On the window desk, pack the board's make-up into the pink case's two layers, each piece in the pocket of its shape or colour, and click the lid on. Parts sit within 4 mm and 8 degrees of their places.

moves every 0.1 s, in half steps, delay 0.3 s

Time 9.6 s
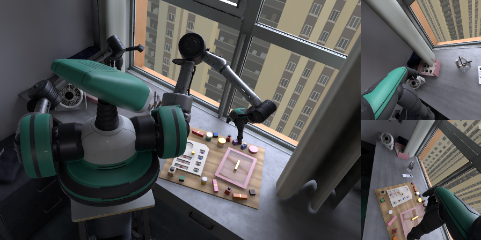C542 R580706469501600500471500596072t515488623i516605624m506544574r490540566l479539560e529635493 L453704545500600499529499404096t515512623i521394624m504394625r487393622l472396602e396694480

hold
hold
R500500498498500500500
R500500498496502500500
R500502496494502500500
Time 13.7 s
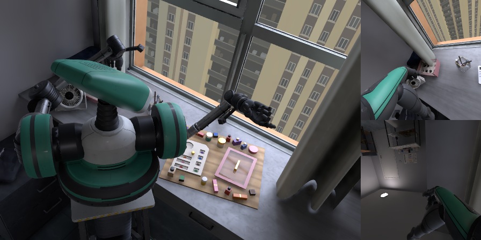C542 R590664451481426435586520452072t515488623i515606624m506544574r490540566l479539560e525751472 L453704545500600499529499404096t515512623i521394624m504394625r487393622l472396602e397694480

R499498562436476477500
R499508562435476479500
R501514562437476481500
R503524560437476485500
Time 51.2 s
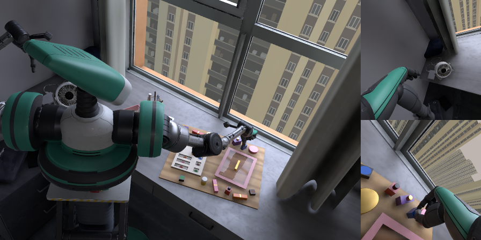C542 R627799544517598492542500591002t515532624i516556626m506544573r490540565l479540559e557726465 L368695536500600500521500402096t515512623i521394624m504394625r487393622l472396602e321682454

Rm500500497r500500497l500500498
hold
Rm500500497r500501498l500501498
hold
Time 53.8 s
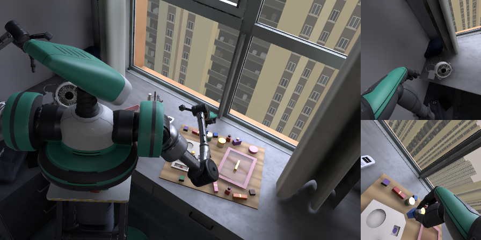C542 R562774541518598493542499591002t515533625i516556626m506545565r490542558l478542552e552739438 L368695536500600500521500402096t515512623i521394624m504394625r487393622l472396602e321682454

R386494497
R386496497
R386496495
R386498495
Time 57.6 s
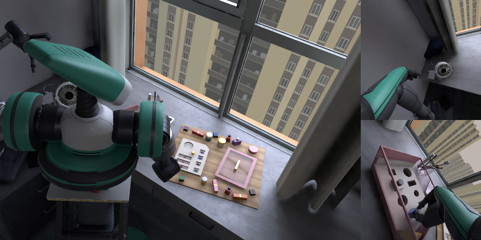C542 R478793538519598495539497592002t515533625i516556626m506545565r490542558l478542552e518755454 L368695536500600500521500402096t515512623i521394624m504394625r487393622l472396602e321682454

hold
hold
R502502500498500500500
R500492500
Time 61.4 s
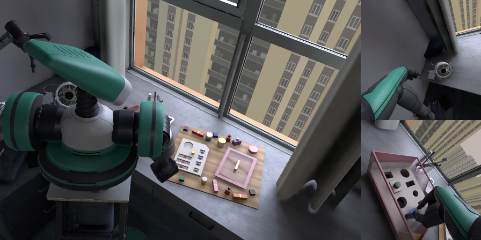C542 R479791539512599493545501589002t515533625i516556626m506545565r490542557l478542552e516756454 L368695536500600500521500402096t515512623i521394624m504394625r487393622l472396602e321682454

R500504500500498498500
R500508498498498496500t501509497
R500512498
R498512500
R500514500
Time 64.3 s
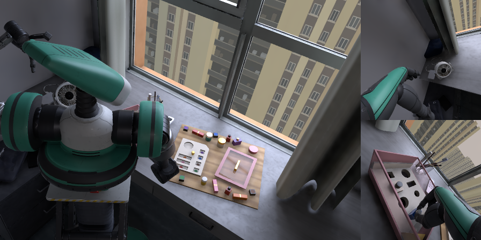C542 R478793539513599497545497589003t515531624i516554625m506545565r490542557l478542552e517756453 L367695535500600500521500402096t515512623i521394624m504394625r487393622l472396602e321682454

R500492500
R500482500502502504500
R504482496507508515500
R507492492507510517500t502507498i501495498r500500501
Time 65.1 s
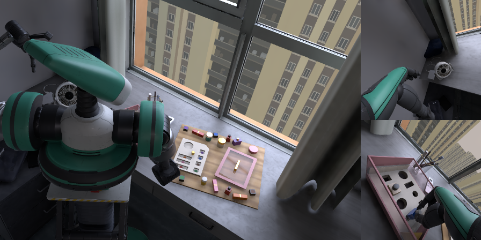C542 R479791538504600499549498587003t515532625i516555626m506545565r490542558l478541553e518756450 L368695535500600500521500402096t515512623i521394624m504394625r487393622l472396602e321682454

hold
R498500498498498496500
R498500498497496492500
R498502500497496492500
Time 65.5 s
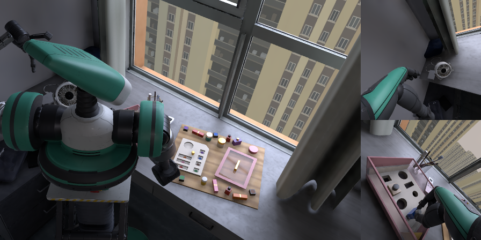C542 R478791538505600499549498587002t515532625i517555626m506544567r490541560l479541554e518756450 L368695536500600500521500402096t515512623i521394624m504394625r487393622l472396602e321682454

R498506502
R500510500
R500512498
R500512498
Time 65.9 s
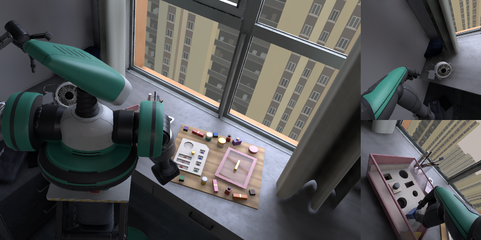C542 R478791538509600498547498588002t515532625i517555626m506544567r490541560l479541554e517756452 L368695536500600500521500402096t515512623i521394624m504394625r487393622l472396602e321682454

R500512500
R500512500
Rt503506499m500500501
Rt504507498
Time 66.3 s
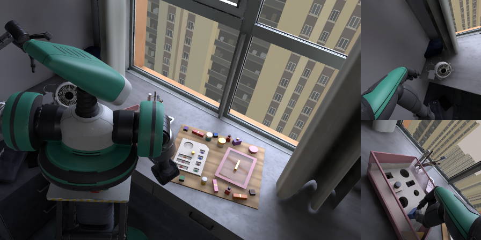C542 R478793538509600498547497588002t514532625i517555625m506544567r490541560l479541554e517756451 L368695535500600500521500402096t515512623i521394624m504394625r487393622l472396602e321682454

Rt504508498i500495499r500501499
Rt504509498i500495499m500500499l500500499
R502502498t504510497m500500498r500501498
R502486502t501508498i501497499m500500497l500500498
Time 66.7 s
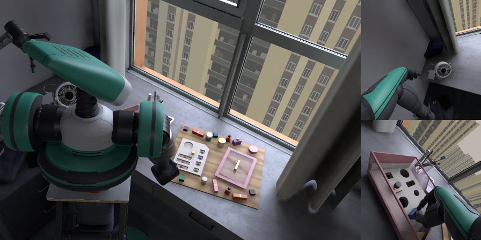C542 R478793538509600498547497588002t514531625i517553625m506544568r490541560l479541554e517756451 L367695535500600500521500402096t515512623i521394624m504394625r487393622l472396602e321682454

R502482504498502498500m500501498r500501498
R500488506492506495500i500497499l500501499
R498496504488508493500t500504499i500497499
R496498504487510493500t499502501i499501501m500499509r500498508l501498507
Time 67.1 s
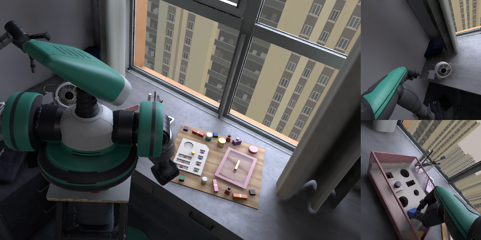C542 R478792538509600497548498588000t516538623i517550624m506544565r490542558l478541553e516756452 L368695536500600500521500402096t515512623i521394624m504394625r487393622l472396602e321682454

R496498502488508495500i500501501
Rt499503501r500498507
Rt500505500l500500502
R502500500t500504499i500495499
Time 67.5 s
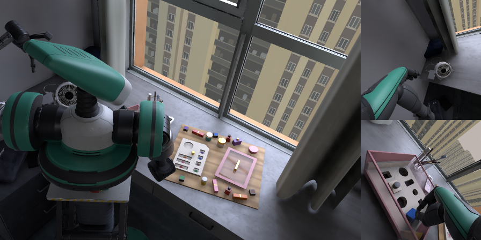C542 R478791538513598488553503585000t515538624i517552626m506543572r490541564l479539558e512756456 L367695536500600500521500402096t515512623i521394624m504394625r487393622l472396602e321682454

Rt501508497i501491497m500500497r500500497l500501498
Rt500505498i501494498l501500497
Rt500504499i500498499m500500497r500500497l501500497
Ri500499500m500500499r500501499l500500499
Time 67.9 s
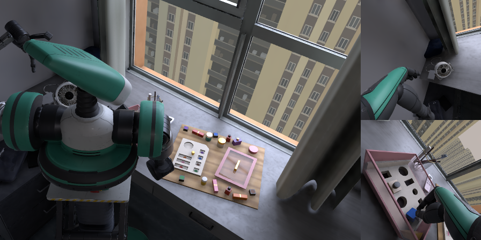C542 R478791538513598487553504585000t515539625i517550625m506544573r490540565l479539559e511756457 L368695536500600500521500402096t515512623i521394624m504394625r487393622l472396602e321682454

Rt500504499i500501500m500500501r500501501l500500501
Rt500504499i500502500m500500502r500500502l500500502
Rt500504499i501500500m500500502
Rt500503499i500501500m500500502l500500501
Rr500500501l500500501
hold
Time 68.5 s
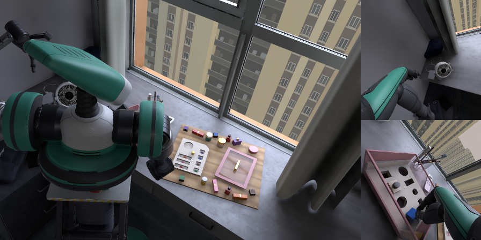C542 R478791538513598487553504585000t515538625i517550625m506543573r490540565l479539558e511756457 L368695536500600500521500402096t515512623i521394624m504394625r487393622l472396602e321682454

Rr500500501
Rt500504499
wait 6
Rt500503499
hold
hold
Rt500504499
hold
hold
hold
hold
hold
Rt500503499
Ri500502500
hold
Rt500504499
Ri500501500
hold
hold
Ri500502500
hold
Rt500503499
hold
hold
Rt500504499
hold
hold
hold
hold
Rt500503499
hold
hold
Rt500504499
Rr500500499
hold
hold
Rt500503499
hold
hold
Rt500504499
hold
Rm500500499
hold
Rt500503499
hold
hold
Rt500504499
Rl500500499
hold
hold
Rt500503499
hold
hold
hold
Rt500504499
hold
hold
hold
hold
Rt500503499
hold
hold
hold
Rt500504499i500501500
hold
hold
Ri500502500
hold
Rt500503499
hold
hold
Rt500504499
hold
Rr500500499
hold
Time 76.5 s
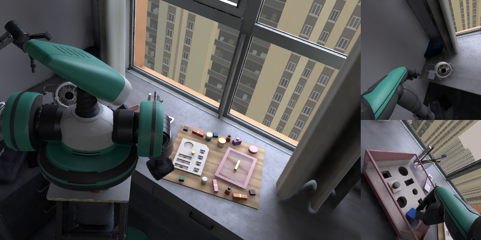C542 R478791538513598487553504585000t514538625i518549625m506543573r490541564l478539558e511756457 L368695536500600500521500402096t515512623i521394624m504394625r487393622l472396602e321682454

hold
hold
Rt500503499
hold
Rr500500501
hold
Rr500501500
Rt500504499
Rm500500499
hold
hold
hold
Ri500502500
Ri500502500
Ri500502500
Ri500502500
Ri500502500
Ri500502500
hold
hold
hold
hold
hold
hold
hold
hold
hold
Rt501503499
hold
Rt500503499
Ri500502500
Ri500502500
Ri500502500
Ri500502500l501500499
Ri500502500
Ri500502500
Ri500502500
hold
hold
hold
hold
hold
hold
hold
Rt500504499
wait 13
Rt500503499
hold
hold
hold
hold
hold
Lm500503500
Rr500500499 Li498500500m500520498r500513501l500503502
Li496500500m500547483r500540494l502524507
Li495500500m502556459r502561468l506556494
Lm502539454r503551451l507561465
Li498500500m502515467r502524453l504538454
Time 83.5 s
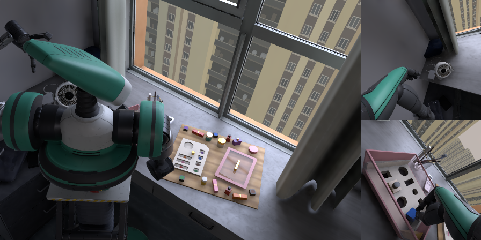C542 R478791538513598487553504585000t514538624i518549625m506543572r490541564l479539557e511756457 L368695536500600500521500402096t515512623i520394624m504407624r488401622l472398603e321682454

Lr501505474l501509465
Ll500500488
Ll501500498
Lr500500499l501500498
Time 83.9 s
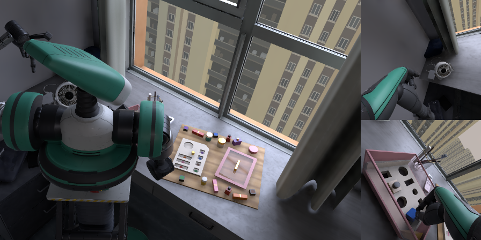C542 R478791538513598487553504585000t514538624i518549625m506543572r490541563l479539557e511756457 L368695536500600500522500402072t515512623i516395624m506456576r490460571l478463569e321682454

hold
Rt500504499
R500494500t500503499 L504498500500502500500t500496501i500503501l500499499
R500476500t500498499i499507501m500500501r500500501l500500501 L518490499500506500500t500491502i500509502
R502458498t500490500i498518503m500500502r500500502l500500502 L538488499498512500500t500489501i500511501
R506452494500502500500t500486500i498520501 L566498499498520500500t500487500i500512500
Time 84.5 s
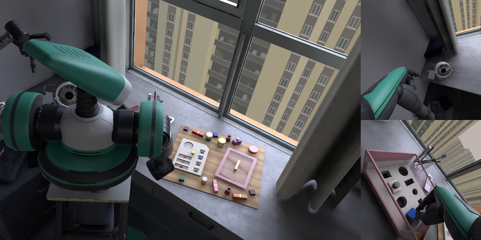C542 R478791538513598487553504585000t514538624i518549625m506543572r490541563l479539557e511756457 L368695536500600500521500402072t515512623i515395624m506456575r490460566l479461561e321682454

R521456490500504500500t500489500i498515500m500500502r500500502 L588512501496526500500t500490500i500511500
R542464475498508498500i498508498l500500501 L604524500496532500500t500489500i500513500
R565474461498514496500t501499500i499503499 L610532501496534500500t500487500i500513500
R584482448496518496500 L610538499496534500500t500488500i500512500
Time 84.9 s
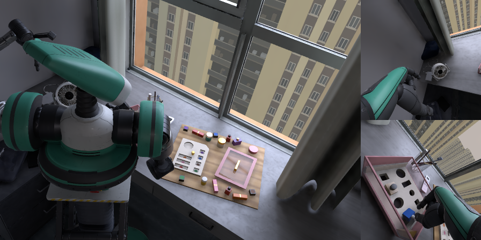C542 R479783538513598488554503584011t514528624i516564628m506543574r490541565l479539559e512755457 L377694535500600499511499401051t515498625i516409625m506456575r490460566l479461560e323682461

R595486443496520496500 L608542498496534500500t500490500i500505500e534506559
R599488441496520496500t500501500 L606546498496534500500t500498500i500504500e536510557
R599492441496520494500 L604548498498532500500t500498500
R599496439496520494500t500501500e557482438 L604550500498532500500i500503500
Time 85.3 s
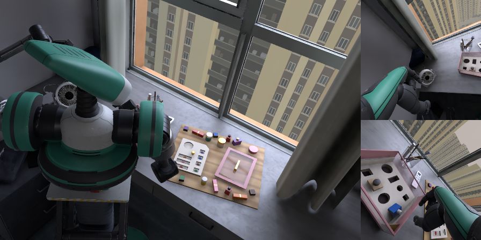C542 R492778530513598485562503579016t515525624i515569626m506543575r490541566l479539560e520756449 L399701536499600495488495401029t515484625i516424625m506456574r490460566l479461560e330684474

R599498439496520494500 L602554500496532500500t500500499i499500500
R601498442496520496500 L602556500496532500500t500499500
R599500441496520496500 L600560498498530500500
R599502441496520496500 L598564498498530500500
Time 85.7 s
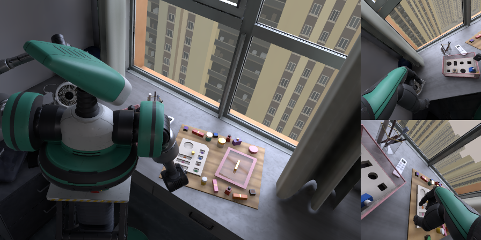C542 R513777518514597481572503569015t515526624i515569626m506543575r490541566l479539560e531752437 L420711536497600493466493406025t515481625i516427625m506456574r490460566l479461560e339688486

R599502441496520496500 L594566499498530502500
R599504441496520496500 L592568501498528502500
R599506441494520496500t500501500e519468439 L590572501498528500500e564526533
R599506441494520496500 L588576499498526500500
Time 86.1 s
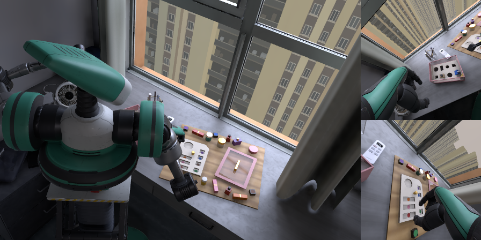C542 R533777506513596477581502558015t515526624i515569626m506543575r490541566l479539560e537747423 L440723535495599491447490416025t515481625i515426625m506456574r490460566l479461560e352694496

R601506442496520494500 L584580501500526500500
R599510439496520496500 L580584500500524502500
R599512441496520496500 L572588500500522502500
R599514441494520496500e501480466 L566594501500520500500
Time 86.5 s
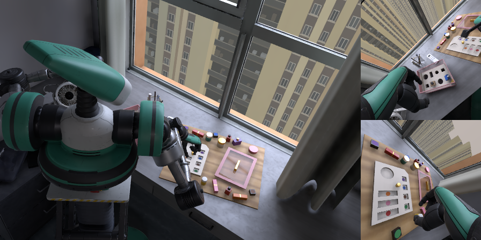C542 R553778494512595472589502546014t515527624i515569626m506543575r490541566l479539560e539741410 L458738535492599490432487428025t515481625i515426625m506456574r490460566l479461560e365700502

R599514441494520496500e502482474 L558600500500518500500
R599518443496520496500e502484480 L548606502500516500500
R595522445496520498500e499490486 L538606501500512500500
R588528449496518498500e503492492 L522602504
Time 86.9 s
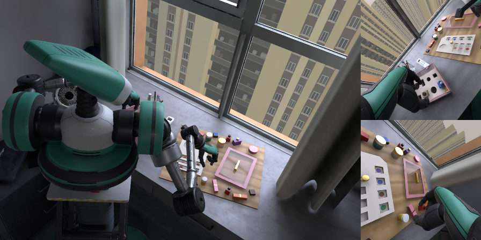C542 R573781482510594468594501533014t515527624i515569626m506543575r490541566l479539560e539737403 L472756535489599491421486440025t515481625i515426625m506456574r490460566l479461560e378708503

R574532456496516498500 L510592503500502498500
R551532468498510498500 L500574502
R529528482498506498500 L498550502
R513518493 L498526502502500500500
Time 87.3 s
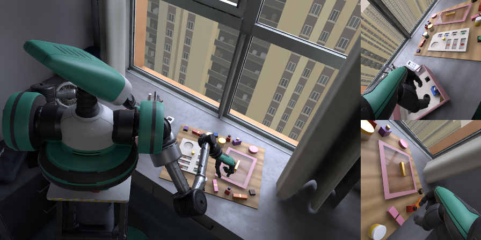C542 R592786471506593464598501520014t515527624i515569626m506543575r490541566l479539560e539736401 L480777535487599491417485446025t515481625i515426625m506456574r490460566l479461560e385716501

hold
hold
L498498500
hold
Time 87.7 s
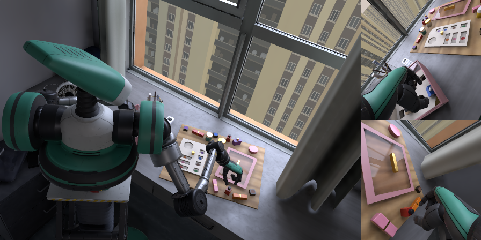C542 R597791467506593463599501516014t515527624i515569626m506543575r490541566l479539560e539736402 L480786535488599492417485446025t515481625i515426625m506456574r490460566l479461560e386719500

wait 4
L502508500498500498500
L504520500498500496500
L506532500498502494500
L506536500
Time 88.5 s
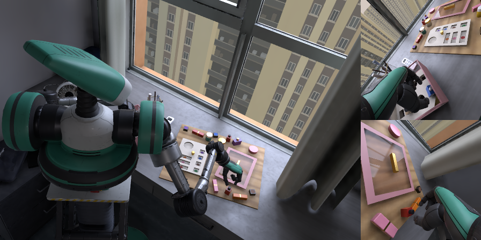C542 R597791467506593463599500517014t515527624i515569626m506543575r490541566l479539560e539736402 L480786535488599492417485446025t515481625i515426625m506456574r490460566l479461560e386719500

L504538500e508510495
L502538500500500498500
L500534502
L500528500
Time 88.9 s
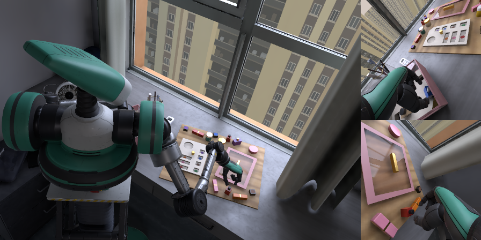C542 R597791467506593463599500517014t515527624i515569626m506543575r490541566l479539560e539736402 L481792535491599491416487447025t515481625i515426625m506456574r490460566l479461560e388722498

L500516500500500500500
hold
hold
hold
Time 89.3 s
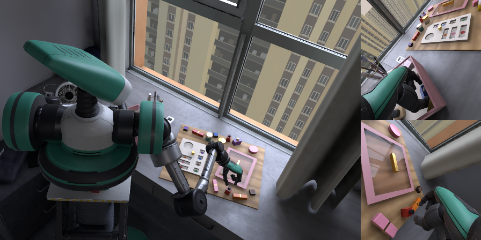C542 R597791467506593463599500517014t515527624i515569626m506543575r490541566l479539560e539736402 L481799535491599491416488447025t515481625i515426625m506456574r490460566l479461560e389724497

Lt500494500i500505500
hold
L500500498i500505500
Lt500495500i500506500
Lt499500500i500506500
